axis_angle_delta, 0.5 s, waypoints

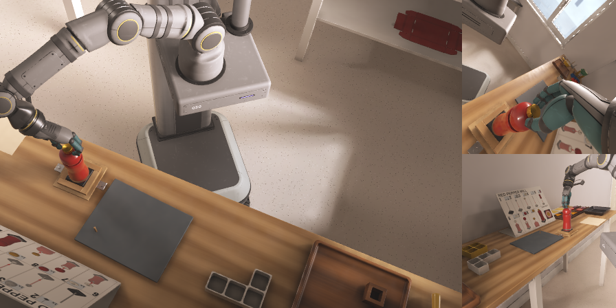R 275 -408 174, 0 0 -100, 51 86 0, 29, tips 12 18 105, 20 60 105, 5 60 105. Base. Camera 918 -269 1265, -42 21 -88, 29 95 8

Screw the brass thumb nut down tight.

position: 0.0 0.0 0.0; rotation: 0.02 0.01 1.00 7.0; gripper: 0.5; thumb: 0.1 1.0 -0.2; index: 0.0 -0.6 -0.1; middle: 0.0 -0.6 -0.1
base: 0.0 0.0 0.0
